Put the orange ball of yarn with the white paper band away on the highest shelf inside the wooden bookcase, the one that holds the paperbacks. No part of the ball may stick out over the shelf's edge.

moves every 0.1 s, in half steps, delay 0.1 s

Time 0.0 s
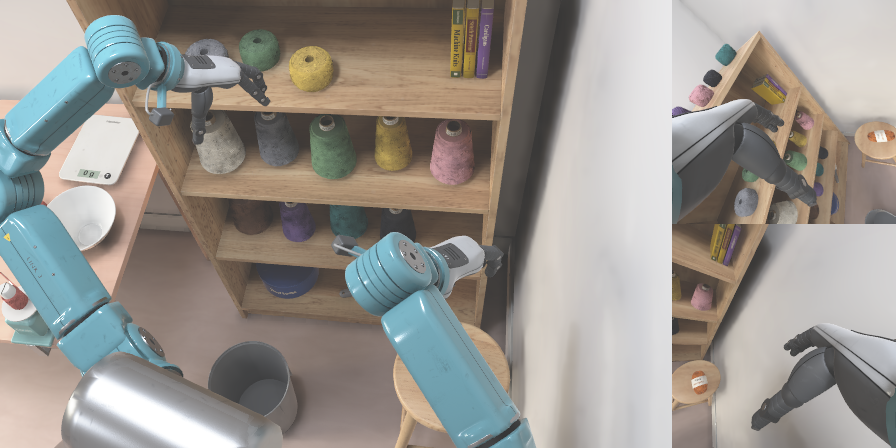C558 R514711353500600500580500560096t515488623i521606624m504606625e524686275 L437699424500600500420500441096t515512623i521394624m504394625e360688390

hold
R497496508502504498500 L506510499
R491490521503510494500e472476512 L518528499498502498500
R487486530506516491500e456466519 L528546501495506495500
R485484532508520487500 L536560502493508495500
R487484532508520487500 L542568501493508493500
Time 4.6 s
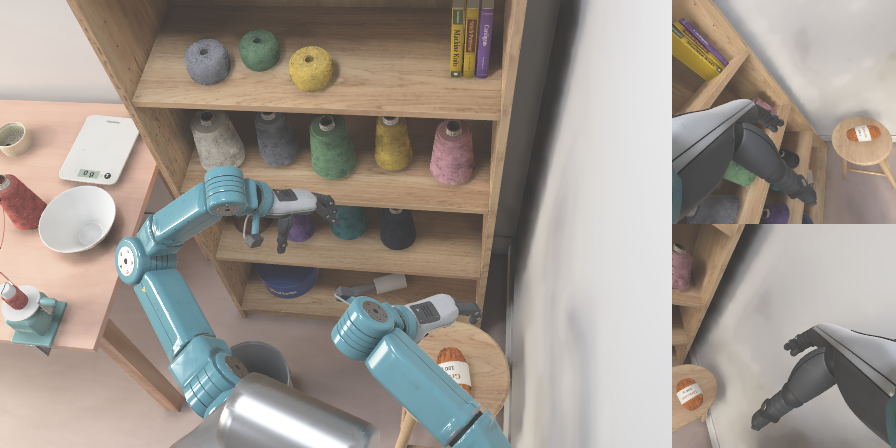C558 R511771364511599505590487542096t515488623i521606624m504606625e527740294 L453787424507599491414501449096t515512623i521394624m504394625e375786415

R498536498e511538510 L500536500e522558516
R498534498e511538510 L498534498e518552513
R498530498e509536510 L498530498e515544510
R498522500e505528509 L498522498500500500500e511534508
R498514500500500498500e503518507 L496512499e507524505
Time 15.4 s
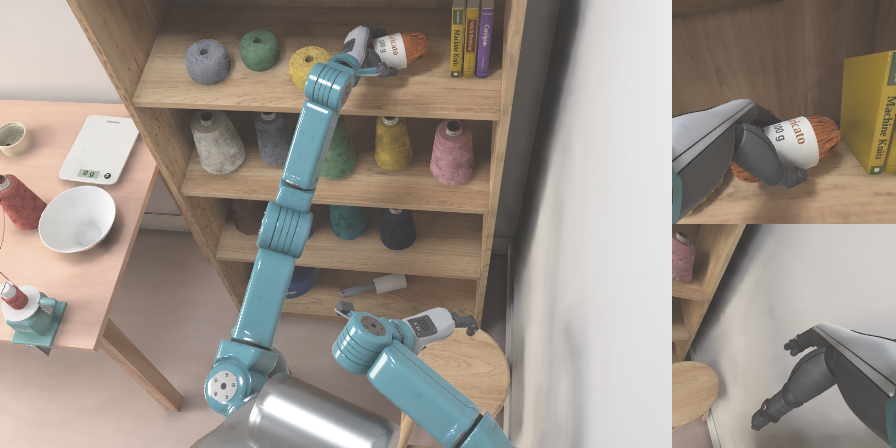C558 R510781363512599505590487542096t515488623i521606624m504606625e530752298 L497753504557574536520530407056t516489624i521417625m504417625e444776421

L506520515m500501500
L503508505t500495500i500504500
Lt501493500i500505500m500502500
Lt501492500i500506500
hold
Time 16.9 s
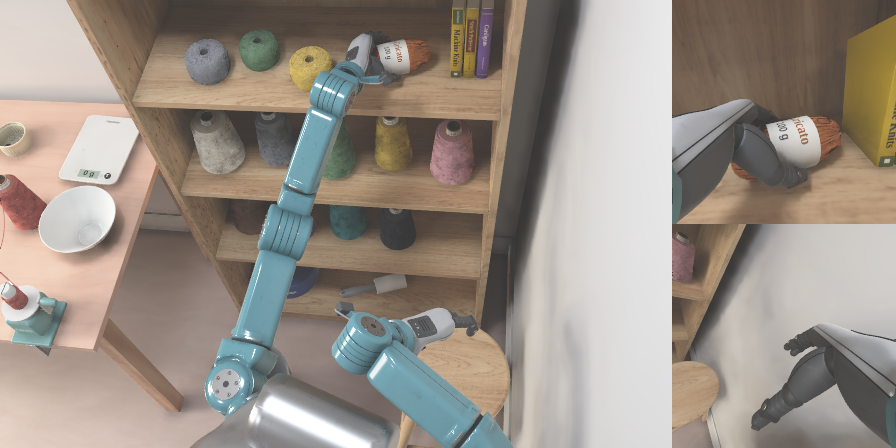C558 R510781363512599506590487542096t515488623i521606624m504606625e530752298 L498760507558573536520531407057t516489624i522417626m504418625e443784424

Lt500497500
hold
hold
hold
Lt500497500
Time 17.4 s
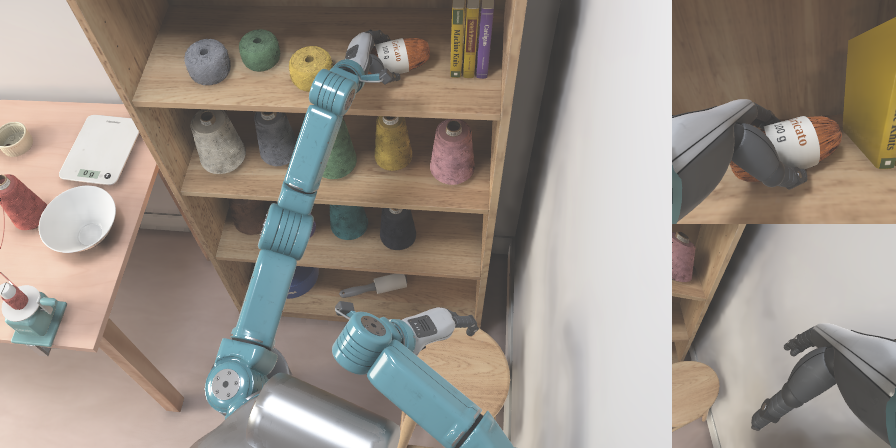C558 R510781363512599505590487542096t515488623i521606624m504606625e530752298 L498759507558573536520531407057t515489624i521417626m504418626e444783423

L500500500t500499500i500501500
Lt500501500i500499500
Lm500499500
Lt500502500i500498500m500497500
Lt500502500i500497500m500496500
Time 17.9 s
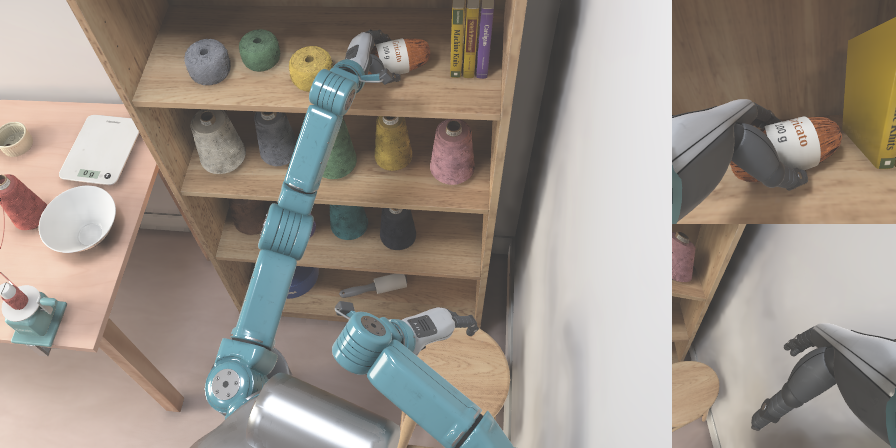C558 R510781363512599505590487542096t515488623i521606624m504606625e530752298 L498759507558573536520531407060t515491624i521415626m504417626e444783423

Lt500505500i500495500m500494500
Lt500510500i500490500m500490500
Lt500514500i500486500m500486500
Lt500512500m500488500
hold
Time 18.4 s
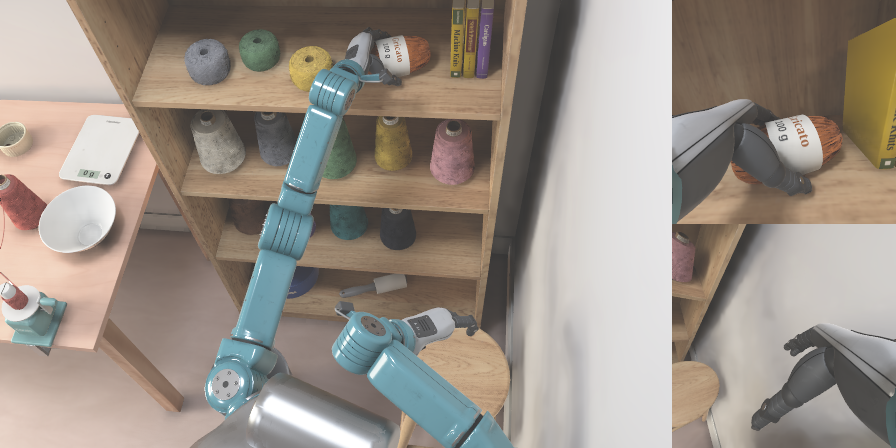C558 R510781363512599505590487542096t515488623i521606624m504606625e530752298 L498759507558573536520531407086t515504625i521401626m504403626e444783423

hold
Lt500502499i500498499m500497499
L491486492t500504499i500496499m500495500
L476468484i500495499m500495500
L458450471
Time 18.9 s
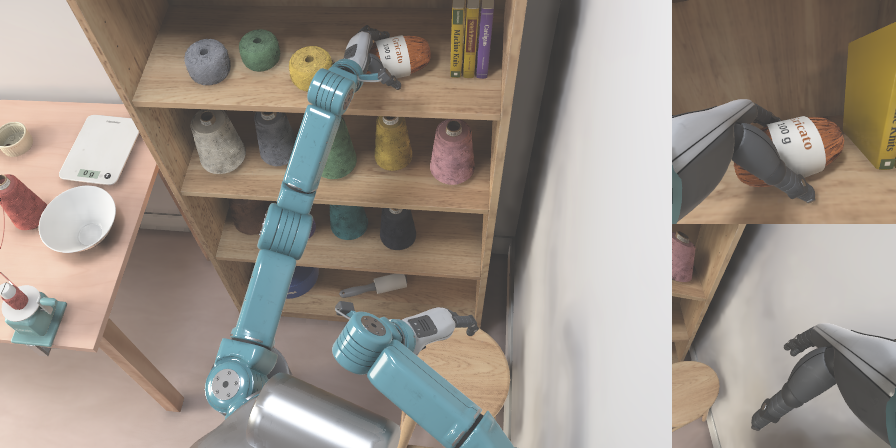C558 R510781364512599505590487542096t515488623i521606624m504606625e530752298 L497758506558573536520531407096t515510624i521398625m504396625e443782423

L446438459
L441446440i500499500
L443462418
L450484411
L459496414
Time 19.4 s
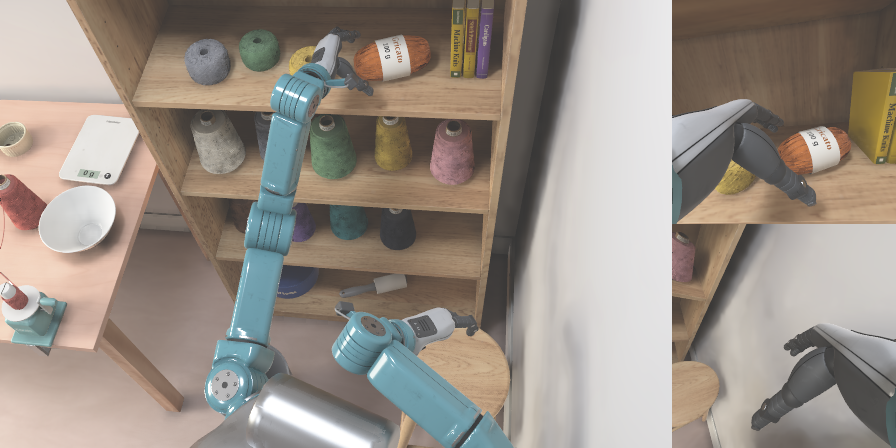C558 R510781363512599505590487542096t515488623i521606624m504606625e530752298 L483745490558573537520531407096t515512623i521394624m504394626e436782425

L469502426e472518510
L475502441
L486502463
hold
L500502498
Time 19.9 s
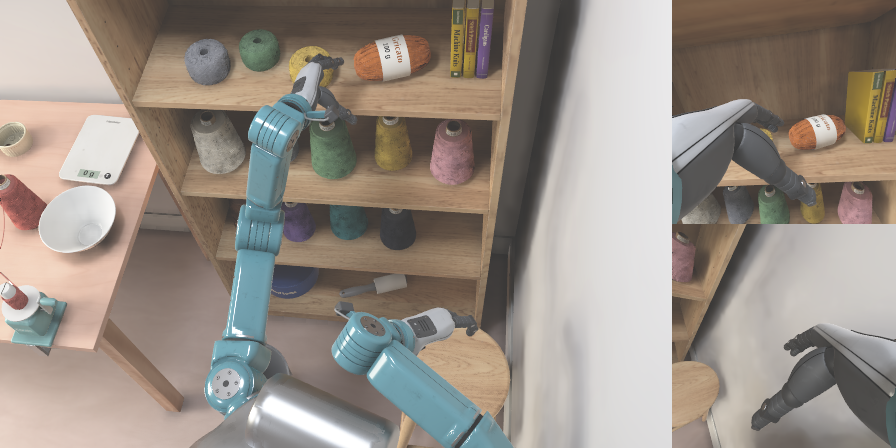C558 R510781363512599505590487542096t515488623i521606624m504606625e530752298 L476745475558573537520531407096t515512623i521394624m504394626e430787428

hold
hold
hold
hold
hold
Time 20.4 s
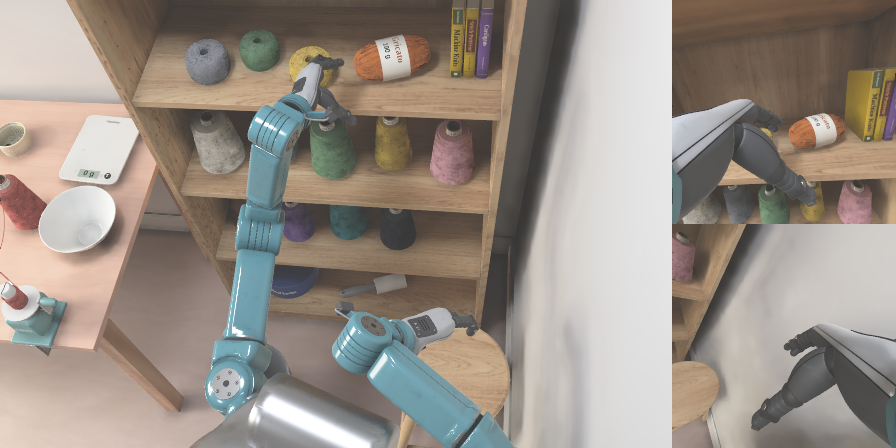C558 R510781363512599505590487542096t515488623i521606624m504606625e530752298 L476745475558573536520531407096t515512623i521394624m504394626e430786428

hold
hold
hold
hold
hold
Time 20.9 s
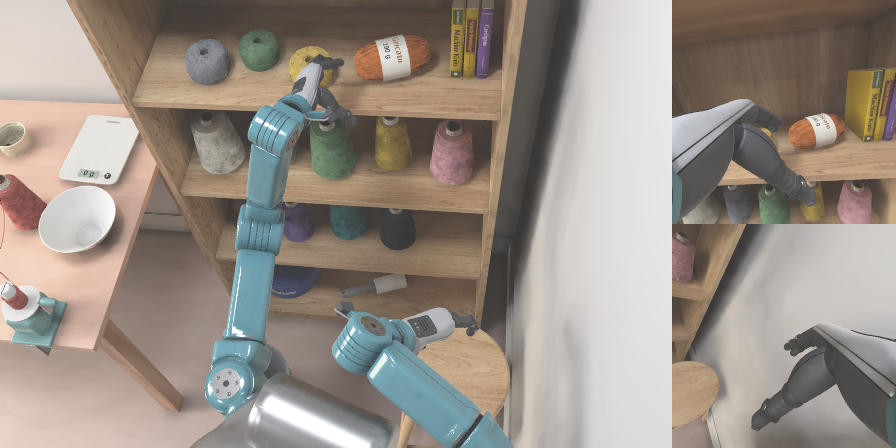C558 R510781363512599505590487542096t515488623i521606624m504606625e530752298 L476745475558573536520531407096t515512623i521394624m504394626e430786428

done
